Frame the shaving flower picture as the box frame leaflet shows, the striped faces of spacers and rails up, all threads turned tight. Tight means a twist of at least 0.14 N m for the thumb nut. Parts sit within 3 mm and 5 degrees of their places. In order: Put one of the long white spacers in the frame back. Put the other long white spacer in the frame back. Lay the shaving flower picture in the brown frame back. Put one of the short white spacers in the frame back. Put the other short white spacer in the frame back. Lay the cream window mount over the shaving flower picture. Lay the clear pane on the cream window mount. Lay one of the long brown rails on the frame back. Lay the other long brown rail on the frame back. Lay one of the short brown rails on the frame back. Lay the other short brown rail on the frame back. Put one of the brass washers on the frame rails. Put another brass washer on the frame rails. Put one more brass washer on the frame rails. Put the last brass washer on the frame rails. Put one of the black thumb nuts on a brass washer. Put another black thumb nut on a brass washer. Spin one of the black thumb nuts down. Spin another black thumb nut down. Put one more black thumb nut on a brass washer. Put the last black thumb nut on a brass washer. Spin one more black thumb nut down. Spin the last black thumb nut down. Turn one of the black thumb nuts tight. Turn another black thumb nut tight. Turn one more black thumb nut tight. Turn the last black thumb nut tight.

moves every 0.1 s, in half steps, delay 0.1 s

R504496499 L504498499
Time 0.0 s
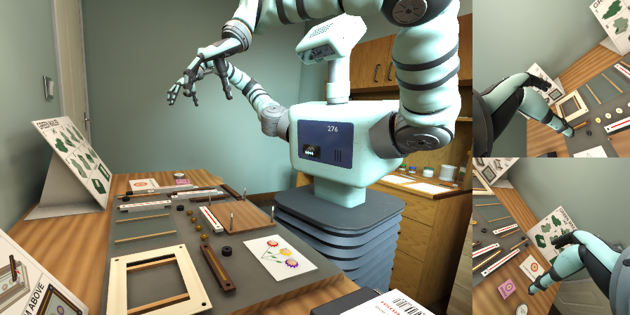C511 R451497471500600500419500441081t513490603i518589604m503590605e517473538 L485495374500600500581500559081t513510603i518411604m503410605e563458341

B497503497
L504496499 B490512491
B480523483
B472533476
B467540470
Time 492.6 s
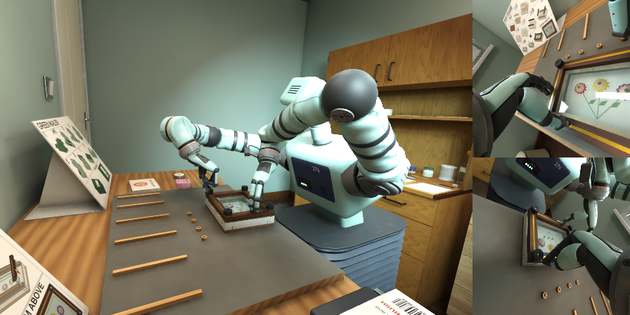C511 R481562415500600500596500472000t506541603i515535603m505537562e474528488 L517563397500600499531501595060t513497604i520425605m505425605e551493356

R502498502500508500500
R502498502500506500500
R504498501500506500500
R504496501500508500500
R502496502500508500500
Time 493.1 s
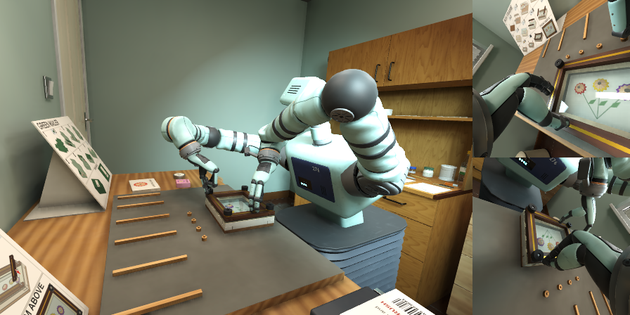C511 R481562415500600500594500465000t506541603i515535603m505537562e474529490 L517563397500600499531501595060t512497604i520425605m505425605e551493356

R502498502500508500500
R502498502500508500500
R502496502500508500500
R502496500500508502500 Lt501500500
R502498500500506502500
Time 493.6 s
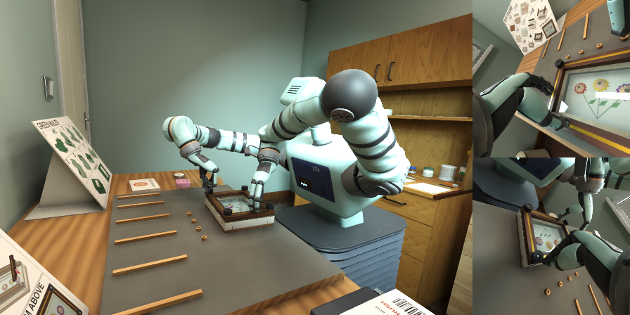C511 R481562415500600500591500459000t506541603i515535603m505537562e474530491 L517563397500600499531501595060t512497604i520425605m505425605e551493356

R504498501500506500500
R504498501500508500500
R502498502500508500500
R502496502500508500500
R502496502500508500500
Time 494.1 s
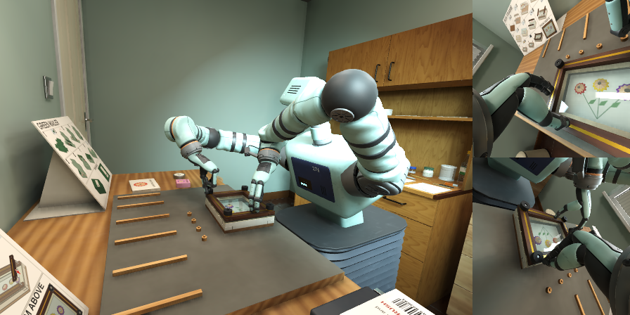C511 R481562415500600501588500453000t506541603i515535603m505537562e474531493 L517563397500600499531501595060t513497604i520425605m505425605e551493356

R502498502500508500500
R502498502500508500500
R502496502498506500500
R504496501498506500500 Lt499500500
R504498501500508500500
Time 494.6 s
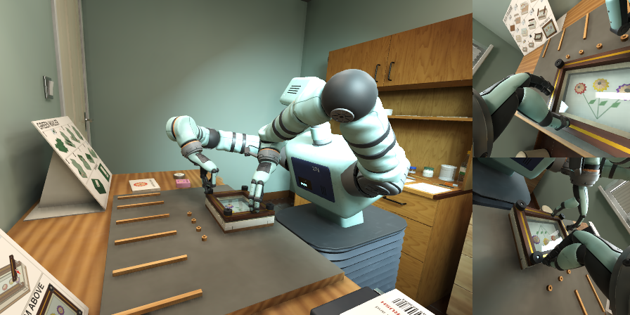C511 R481562415500600500585500447000t506541603i515535603m505537562e473531495 L517563397500600499531501595060t513497604i520425605m505425605e551493356

R502498502500508500500
R502496502500508500500
R502496502500506500500
hold
hold
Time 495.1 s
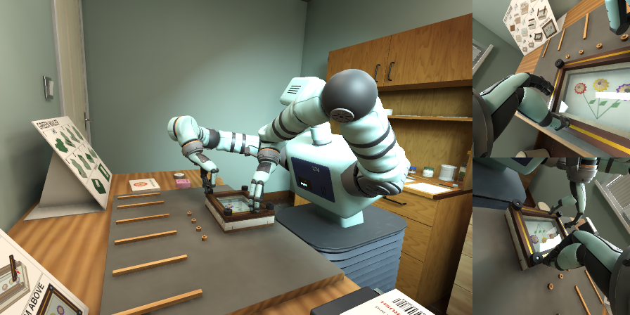C511 R481562415500600500581500441000t506541603i515535603m505537562e473532496 L517563397500600499531501595060t512497604i520425605m505425605e551493356

Lt501500500
Rt506491503i498512504
Rt505481503i497520504
Rt505477502i497527503
Rt506479501
R502498500t502487499i499516499
Rt501493499i500507498
